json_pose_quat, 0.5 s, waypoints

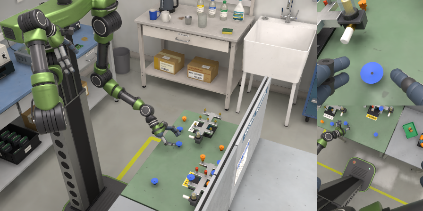R 233 -232 1605, 32 22 -92, 47 -88 -5, 126, tips 0 -75 146, 12 74 147, -12 74 147. L 484 200 910, 77 28 -57, 15 -95 -26, 53, tips 0 35 145, 12 -34 146, -12 -35 146. Base. Camera 1125 -1133 2285, -39 70 -61, 88 47 -3
{"right": {"position": [0.233, -0.232, 1.605], "rotation": [0.072, -0.952, -0.233, -0.186], "gripper": 0.126, "thumb": [0.000, -0.075, 0.146], "index": [0.012, 0.074, 0.147], "middle": [-0.012, 0.074, 0.147]}, "left": {"position": [0.484, 0.200, 0.910], "rotation": [0.151, -0.886, -0.011, -0.438], "gripper": 0.053, "thumb": [0.000, 0.035, 0.145], "index": [0.012, -0.034, 0.146], "middle": [-0.012, -0.035, 0.146]}, "base": [0.000, 0.000, 0.000]}

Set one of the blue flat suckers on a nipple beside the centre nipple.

{"right": {"position": [0.234, -0.232, 1.605], "rotation": [0.071, -0.952, -0.233, -0.186]}, "left": {"position": [0.499, 0.205, 0.874], "rotation": [0.151, -0.886, -0.012, -0.438]}}
